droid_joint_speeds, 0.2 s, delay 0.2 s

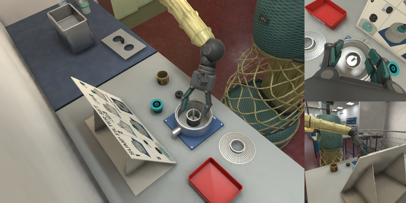R joints 101 12 77 109 -123 -58 -107, 692 271 109, 51 42 -75, 62 -79 -1, 72. Torso joints 572. Camera 958 750 875, -14 -60 -79, -93 36 -11

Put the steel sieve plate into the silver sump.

[0.04, -0.27, 0.09, -0.04, 0.10, -0.01, -0.07, 0.36, -0.004]
